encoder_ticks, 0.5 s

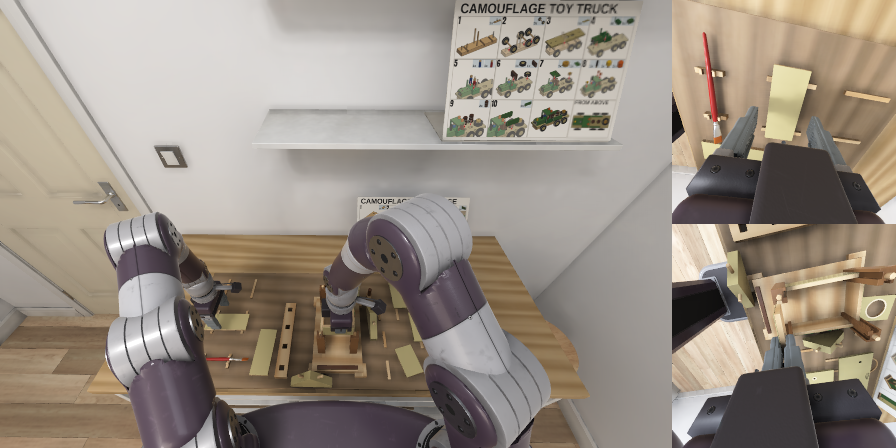R joints -33 24 15 117 0 23 -58, 340 -3 194, 0 0 -100, 100 1 0, 8. L joints 28 54 9 97 3 21 59, 428 382 77, 1 -2 -100, 100 0 1, 69. Torso joints 783. Base. Camera 25 4 864, 73 1 -69, 2 -100 0
1668,2324,2216,3383,2053,2314,1390,8,2369,2657,2152,3146,2082,2282,2722,69,783,0,0,2048

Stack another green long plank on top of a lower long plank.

1664,2346,2224,3371,2040,2300,1405,0,2369,2657,2152,3146,2082,2282,2722,69,783,0,0,2048
